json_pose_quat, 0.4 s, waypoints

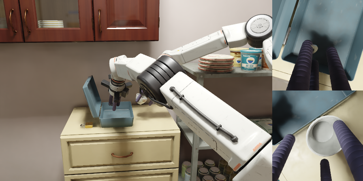R 783 -214 114, 52 10 -85, 73 -57 38, 72. L 853 -73 104, 43 -24 -87, -28 -95 12, 27. Camera 94 669 475, 62 -74 -27, -77 -64 -1
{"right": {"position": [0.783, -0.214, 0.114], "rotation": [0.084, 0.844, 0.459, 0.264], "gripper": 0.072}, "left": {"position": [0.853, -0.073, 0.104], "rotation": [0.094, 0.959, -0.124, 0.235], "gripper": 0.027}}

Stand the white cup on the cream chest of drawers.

{"right": {"position": [0.776, -0.224, 0.107], "rotation": [0.088, 0.855, 0.446, 0.250], "gripper": 0.068}, "left": {"position": [0.863, -0.084, 0.071], "gripper": 0.023}}
